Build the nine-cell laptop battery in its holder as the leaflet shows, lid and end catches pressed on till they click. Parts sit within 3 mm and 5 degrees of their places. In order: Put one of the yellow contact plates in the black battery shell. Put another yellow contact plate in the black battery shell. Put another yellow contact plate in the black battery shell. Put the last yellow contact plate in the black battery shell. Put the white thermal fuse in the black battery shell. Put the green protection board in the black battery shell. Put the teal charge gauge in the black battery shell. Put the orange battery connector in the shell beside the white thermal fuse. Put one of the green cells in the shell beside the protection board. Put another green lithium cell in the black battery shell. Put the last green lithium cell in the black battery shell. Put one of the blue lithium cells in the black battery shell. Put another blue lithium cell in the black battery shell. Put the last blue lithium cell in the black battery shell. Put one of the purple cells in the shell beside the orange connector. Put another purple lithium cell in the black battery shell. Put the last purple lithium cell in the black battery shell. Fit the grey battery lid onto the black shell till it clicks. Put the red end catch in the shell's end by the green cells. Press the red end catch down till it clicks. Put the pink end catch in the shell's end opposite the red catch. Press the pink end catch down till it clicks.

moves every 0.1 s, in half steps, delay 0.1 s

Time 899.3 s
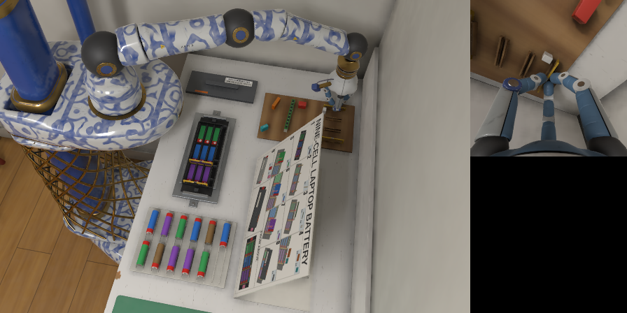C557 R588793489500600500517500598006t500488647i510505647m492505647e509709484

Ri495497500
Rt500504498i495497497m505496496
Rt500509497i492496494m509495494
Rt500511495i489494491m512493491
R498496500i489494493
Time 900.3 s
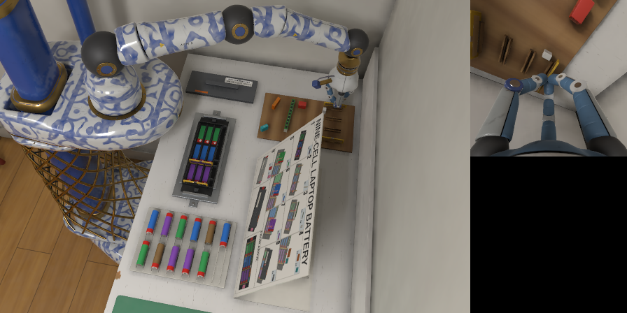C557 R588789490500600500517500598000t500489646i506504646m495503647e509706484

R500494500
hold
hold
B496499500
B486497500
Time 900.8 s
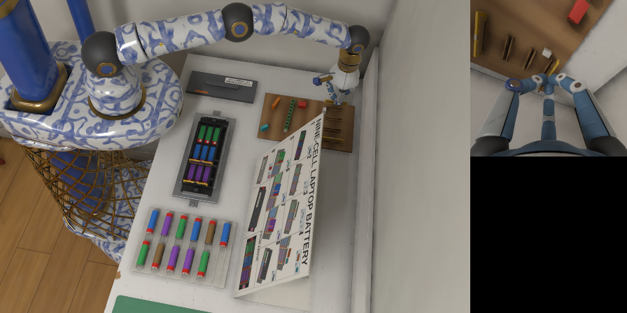C557 R588787490500600500517500598000t500489646i506504646m495503647e508705484

B476495500
B475495500
B485497500
hold
R504502499
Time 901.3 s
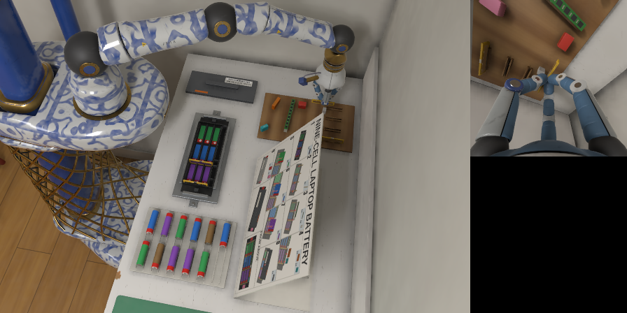C557 R578786489500600500517500598000t500489646i506504646m495503647e499705484

hold
hold
hold
hold
hold
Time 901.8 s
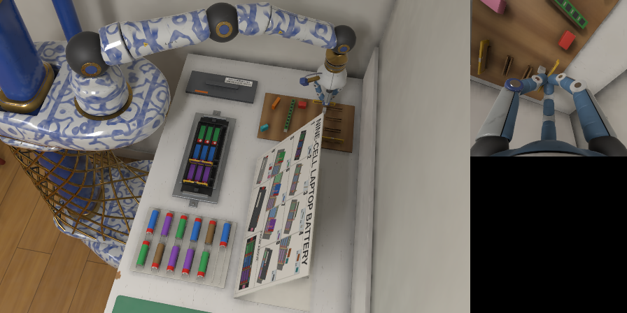C557 R578787489500600500517500598000t500489646i506504646m495503647e499705484

R491494497
R478486491
R448478480500500502500
R418478468
R395484462501500504500
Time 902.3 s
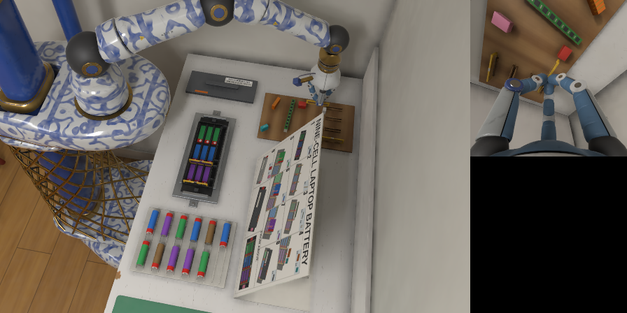C557 R570784486499600501517499598000t500489646i506504646m495503647e496693486

R386494459
R384500455499500504500
R383500453499500506500e452428493
R383498453
R384500455499500504500
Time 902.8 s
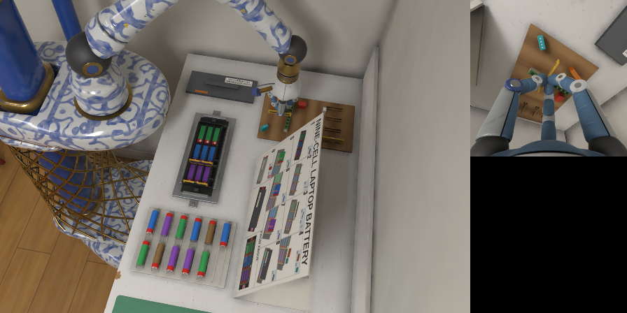C557 R539782474497600501517499598000t500489646i506504646m495503647e483666485

R384500455499498506500
R385500453
R385502453501500506500
R386504455
R388510455499500506500e472474474
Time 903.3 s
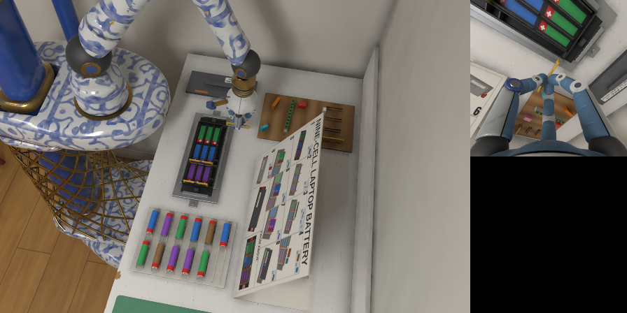C557 R508782462494600502517499599000t500489646i506504646m495503647e471652477

R396514458e480484475
R424518469
R452516479
R478510491
R493506497
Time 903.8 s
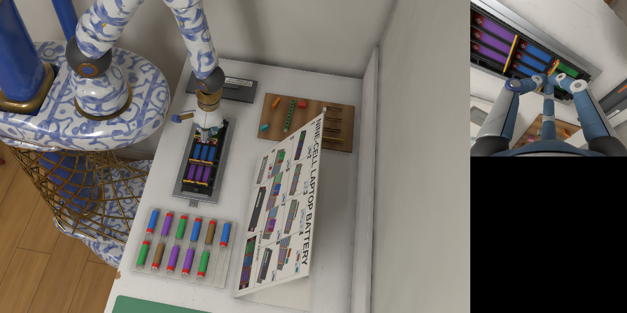C557 R487786454492600501517500599000t500489646i506504646m495503647e466647469

R500504500500500502500
hold
hold
hold
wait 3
R502502500494500501500
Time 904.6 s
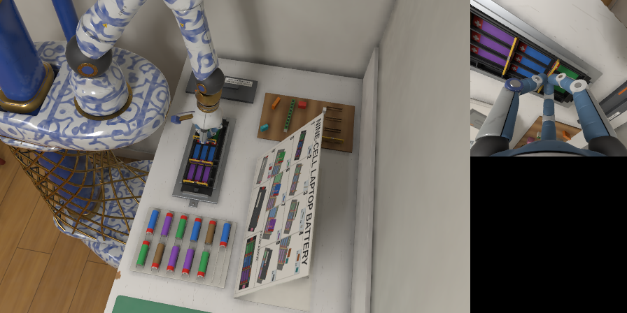C557 R486787454492600502517500599000t500489646i506504646m495503647e466648469

R504506501485502504500
R507508503481500505500
R504508501
R502506500496500501500
R502504498
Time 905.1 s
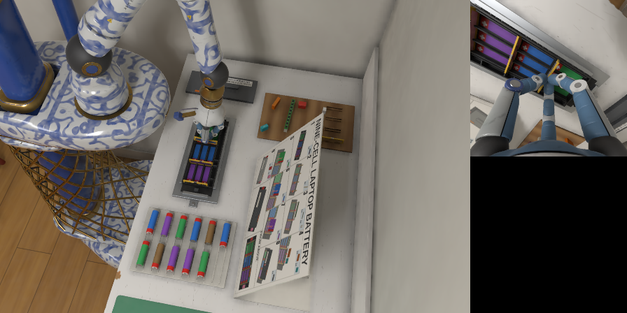C557 R487788454489599491516511598000t500489646i506504646m495503647e469651478

R502502500499500496500
R500504500498500488500
R496506501498500486500
R496508501498500490500
R498508500
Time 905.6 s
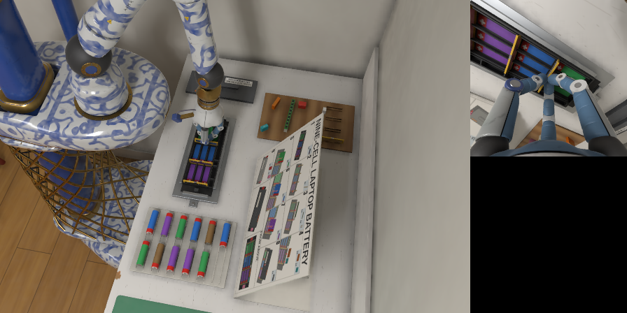C557 R487790454495599490517511598000t500490646i506504646m495504647e469650477

R500506500500500498500
hold
hold
hold
Rt500507496i492495494m509494493
Rt500499498i501500497m499500497
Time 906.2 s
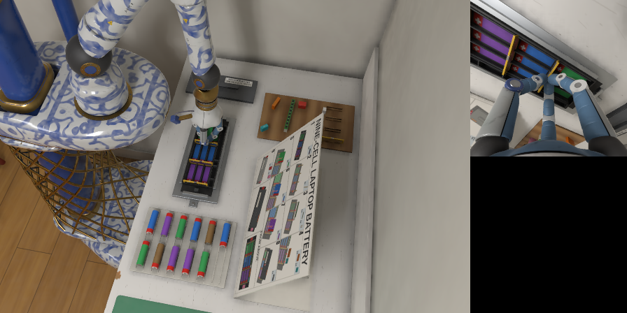C557 R487791454497599490518511598000t500490646i506504646m495504647e469651476

Rt500490500i511506500m488506500
Rt500487501i514508501m485508501
Rt500488501m486507501
Rt500495500
Rm497502500
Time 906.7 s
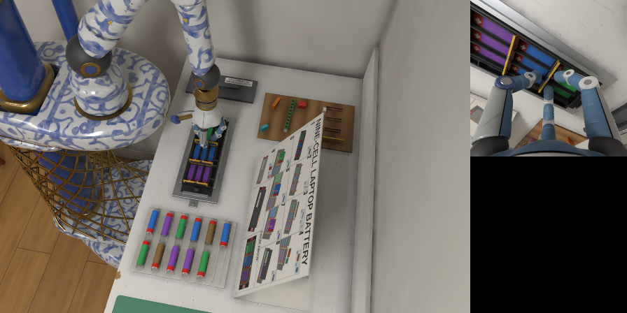C557 R487791454497599490518511598027t500477647i518510646m482510646e469651475

hold
R498498500
R498494500
R500486500
R500480500
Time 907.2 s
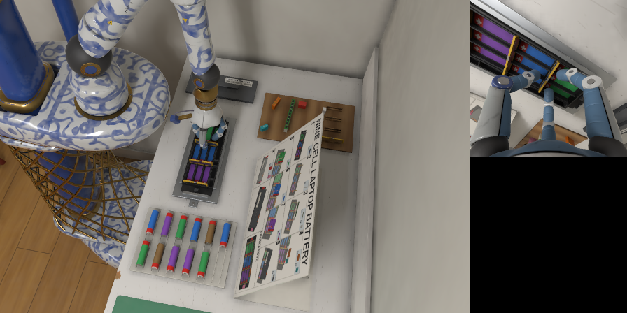C557 R487790454497599489518511598032t500476646i521512647m479512646e469650476

R498480500
R500484500
R500490500
hold
hold
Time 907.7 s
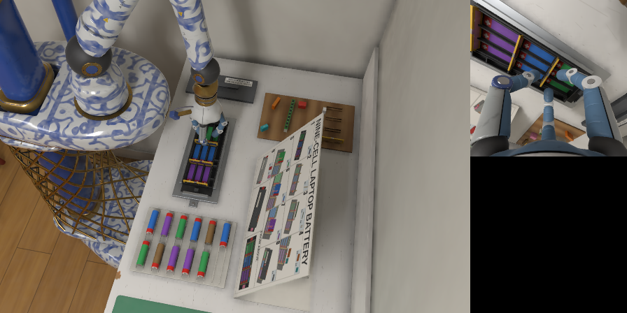C557 R487786454498599490518511598032t500476646i521512647m479512646e464647477

hold
B502496500
B507485500
B514471500
B519462500
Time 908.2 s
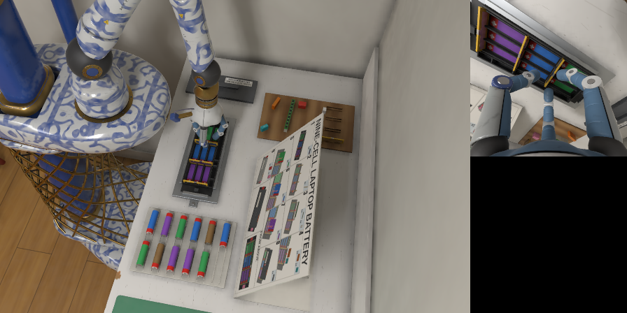C557 R488786450498599489518511598032t500476646i521512647m479512646e465647474

B520460500
B517467500
B510480500
hold
hold
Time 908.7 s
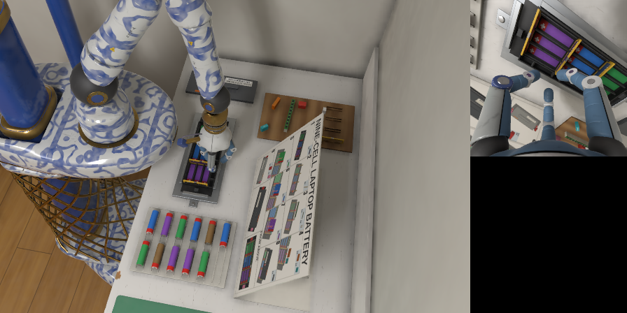C557 R494786432497599490518511598032t500476646i521512647m479512646e471647455

hold
hold
hold
hold
R505496507
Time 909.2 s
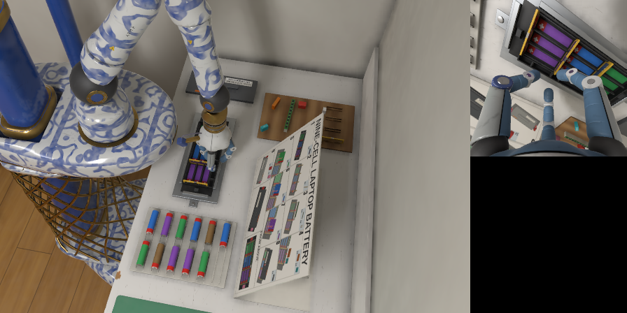C557 R494786432497599489518511598032t500476646i521512647m479512646e471647455

R517492518
R539488542502500500500
R563490563504500499500
R580494574504500499500
R595496576504500499500
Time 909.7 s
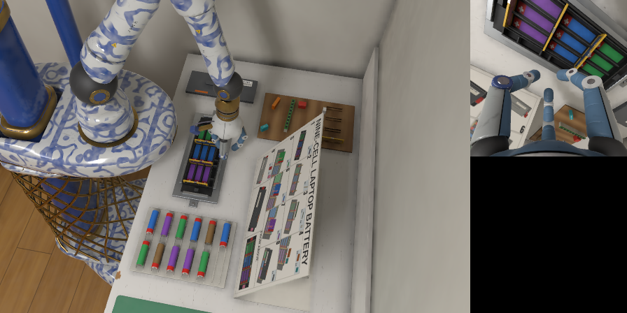C557 R504784443497600491518509598032t500476646i521512647m479512646e471648461

R605498573506500497500
R609500564506500497500e536542533
R613500551506500497500e542548526
R618498540506500497500e549554513
R621498526506500497500e553560502
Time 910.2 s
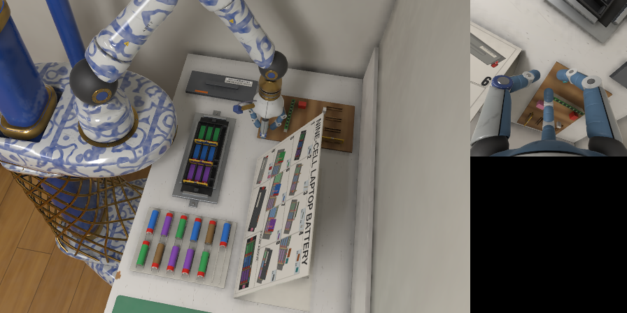C557 R533784460498600494518506598032t500476646i521512647m479512646e479659472

R624500513506500497500
R626502503
R628504492506500497500
R623508481
R613514474505500495500
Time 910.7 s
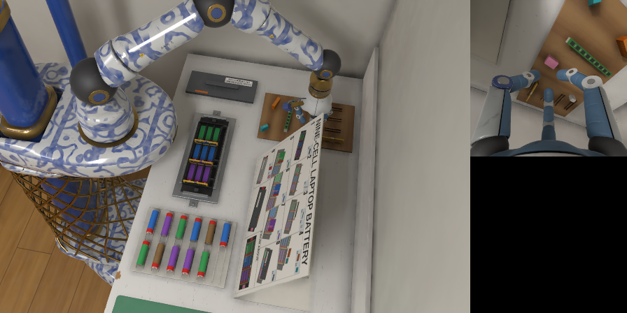C557 R567784463498600498518502598032t500476646i521512647m479512646e495679469

R583516477
R551516480
R526510488
R509506495
hold
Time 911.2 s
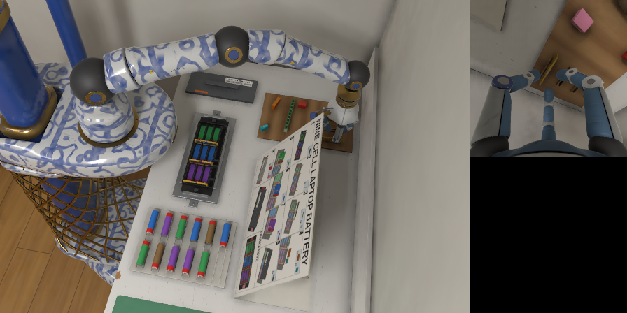C557 R583788459500600500518500598032t500476646i521512647m479512646e505701460

hold
hold
hold
hold
R496506499t500504500i496498500m504498500
R494510499
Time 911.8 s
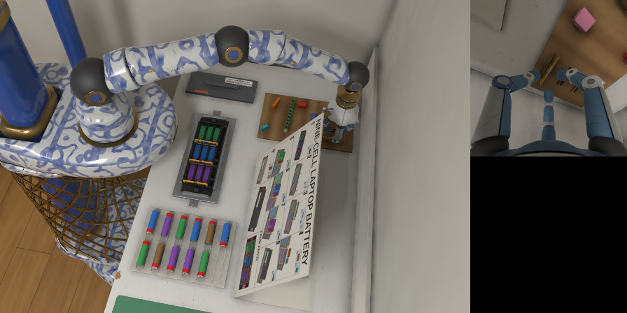C557 R583788459500600500518500598032t500476646i521512647m479512646e505701459

R494516499502498500500t500504500i496498500m504498500
R496520501t500504500i496498500m504498500
R498516500t500504500i496498500m504498500
R500510500t500504500i496497500m504497500
Rt500504500i495497500m504497500
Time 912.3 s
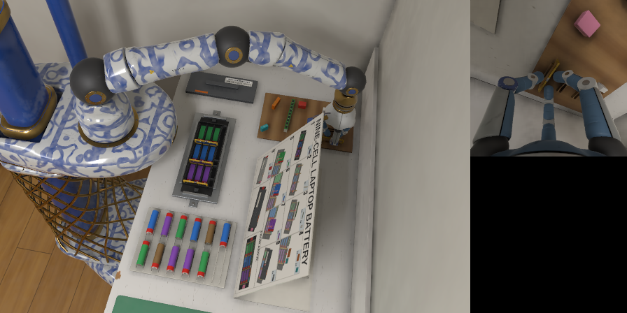C557 R582793459500600501517499599018t500483646i515509647m485509647e505701460

Rt500504500i495497500m504497500
Rt500504500i495497500m504498500
Rt500504500i495497500m505498500
Rt500504500i495497500m505498500
Rt500499500i494497499m505497500
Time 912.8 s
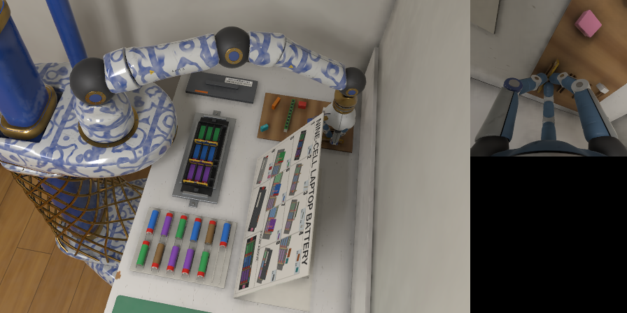C557 R582793459500600501517499599006t500488647i509505648m491506647e505702459

Rt500501500i497498499
Rt500505498i494496496m504497497
Rt500509496i490494493m508495493
Rt500510495i488493492m511494492
hold
